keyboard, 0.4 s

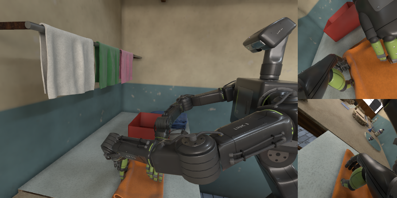R 67 454 561, 0 100 0, -26 0 -97, 36, tips 15 21 125, 21 73 126, 4 72 125, -13 73 122, -27 74 109. L -94 461 575, 0 100 0, -4 0 -100, 34, tips 15 -23 124, 21 -71 125, 4 -72 125, -13 -72 121, -28 -74 109. Base. Camera 487, 1 21 98, 100 -4 0

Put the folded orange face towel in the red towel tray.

R> d2 f3 q1 L> d3
